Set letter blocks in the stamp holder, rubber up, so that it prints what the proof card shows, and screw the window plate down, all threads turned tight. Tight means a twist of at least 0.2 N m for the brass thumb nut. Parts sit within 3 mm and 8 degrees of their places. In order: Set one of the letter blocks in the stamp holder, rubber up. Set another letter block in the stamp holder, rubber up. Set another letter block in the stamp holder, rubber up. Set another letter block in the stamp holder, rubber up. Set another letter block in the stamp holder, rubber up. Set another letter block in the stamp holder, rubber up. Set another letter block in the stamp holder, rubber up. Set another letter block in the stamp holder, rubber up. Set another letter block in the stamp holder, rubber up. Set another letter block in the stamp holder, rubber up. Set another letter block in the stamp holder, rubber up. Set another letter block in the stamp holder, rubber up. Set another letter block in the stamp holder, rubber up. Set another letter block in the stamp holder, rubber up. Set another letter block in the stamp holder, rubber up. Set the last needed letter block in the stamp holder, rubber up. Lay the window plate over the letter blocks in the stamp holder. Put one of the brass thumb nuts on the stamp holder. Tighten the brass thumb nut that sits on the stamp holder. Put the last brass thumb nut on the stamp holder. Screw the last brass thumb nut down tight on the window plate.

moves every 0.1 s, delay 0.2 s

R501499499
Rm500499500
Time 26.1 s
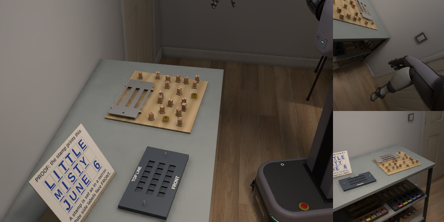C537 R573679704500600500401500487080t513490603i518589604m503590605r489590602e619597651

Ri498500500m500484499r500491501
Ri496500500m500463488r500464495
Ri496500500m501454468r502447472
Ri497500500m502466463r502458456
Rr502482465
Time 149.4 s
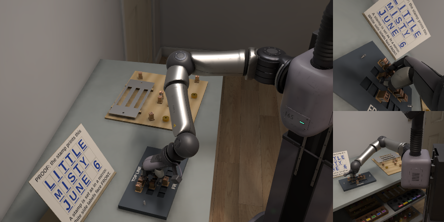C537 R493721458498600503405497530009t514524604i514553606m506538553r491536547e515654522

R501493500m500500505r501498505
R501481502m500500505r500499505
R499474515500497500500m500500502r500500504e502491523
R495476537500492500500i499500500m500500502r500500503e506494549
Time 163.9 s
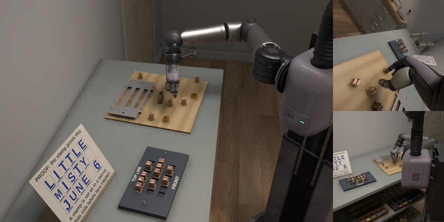C537 R514709563499600499501499400011t513523604i513556606m506537562r492534555e584658590

R507512504
R502507500
hold
R500500499500500500500
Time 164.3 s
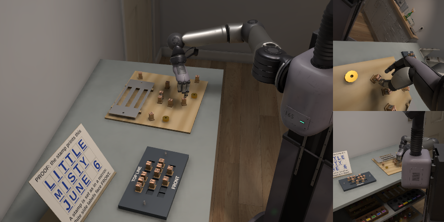C537 R521715569500600500523500403011t513523604i513556606m506537562r492534555e585659590

hold
hold
R499504499
R499508499
R499512499
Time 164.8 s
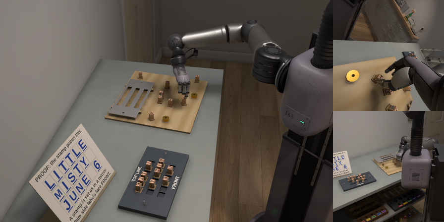C537 R522716570500600500524500403011t513523604i513556606m506537562r492534555e585659589

R500512499
R500510499
R500507499
hold
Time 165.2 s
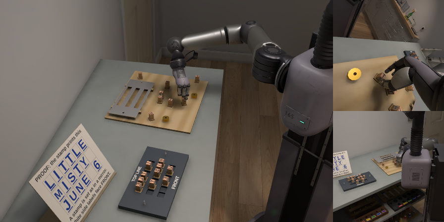C537 R521719570500600500524500403011t513523604i513556606m506537562r492534555e584660589

hold
hold
Rt500504500i500494500
Rt500505500i500493500
Ri500493499
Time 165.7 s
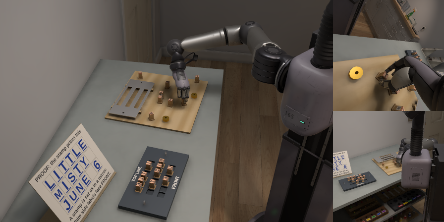C537 R521721570500600500523500403011t513523604i513556606m506537562r492534555e584660589

Rt500504500i501493499
Rt500504499i501493498m500500499
Rt501510497i502489496m500500497r500500498
R500497499t502515494i503485494
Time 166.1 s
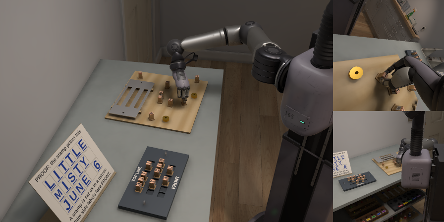C537 R521721570500600500523500403005t513526605i513550606m506537563r492534555e584660589

R500487499i502487495m500500497r500500498
R498475496500502500500t502515495i502486495m500500497r500500498
R487469484500513500500r500500498
R473470470500525500500m500500497r500500498
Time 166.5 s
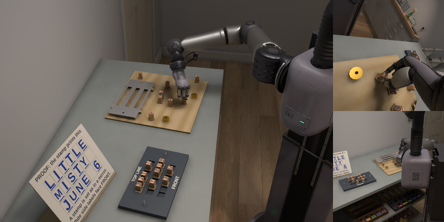C537 R521719570500600500523500403003t513527604i513549605m506537559r492534553e585659589

R460480456500537500500e492498500
R454490448500544500500m500500497r500500498e485498499
R453497443500547500500e481494499
R455499440500548501500
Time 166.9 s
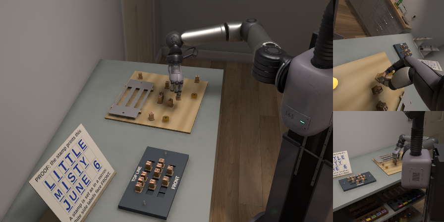C537 R511710559500600501491501400003t513527604i513549606m506537556r492534551e582658590

R461499441500545501500m500501498r500501498
R467499443499541501500
R473500445499537501500
R477501445499534501500e457496488
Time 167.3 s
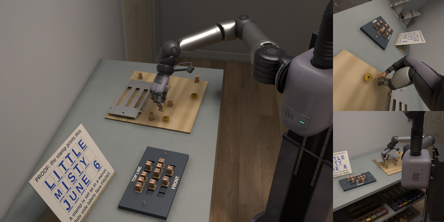C537 R497710542501600502443502418004t513527604i513549606m506537554r492534549e575653589

R479500445499533501500r500501499e453510484
R481498440500535502500e445515478
R484498434500539502500
R489497427500540502500
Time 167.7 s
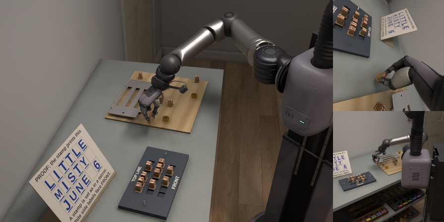C537 R488710522502600501414502449004t513527604i513549606m506538553r492535548e560650585

R495498424499538502500
R502498425499534502500
R509499429500530501500
R512504441500524501500
